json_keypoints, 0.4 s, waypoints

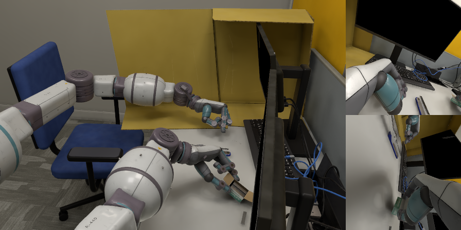R 880 344 55, 75 -25 -61, 42 90 14, 17, tips 21 32 153, 23 85 155, 9 56 79. L 832 664 54, 38 -77 -51, -92 -34 -18, 0, tips 29 -54 100, 26 -59 153, 8 -54 93. Camera 866 -420 671, -19 87 -46, 98 22 1
{"right": {"points": [789.9, 374.7, 127.6, 872.5, 327.5, 52.1, 888.0, 361.0, 57.3], "thumb": [21.4, 32.4, 152.8], "index": [22.6, 84.8, 154.5], "middle": [9.1, 55.5, 79.0]}, "left": {"points": [786.1, 755.8, 115.6, 822.7, 660.2, 52.3, 841.2, 667.0, 55.8], "thumb": [29.4, -53.6, 100.1], "index": [26.1, -59.1, 153.4], "middle": [8.2, -54.2, 93.2]}}

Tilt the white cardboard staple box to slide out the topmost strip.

{"right": {"points": [776.6, 368.1, 115.4, 872.5, 336.5, 49.7, 878.4, 358.1, 51.7], "thumb": [21.5, 41.3, 151.3], "index": [23.5, 76.9, 153.3], "middle": [9.1, 54.7, 79.7]}, "left": {"points": [786.1, 755.5, 116.2, 822.9, 659.9, 52.9, 841.4, 666.7, 56.5], "thumb": [29.6, -54.7, 99.9], "index": [26.0, -59.7, 153.3], "middle": [8.9, -53.9, 93.1]}}
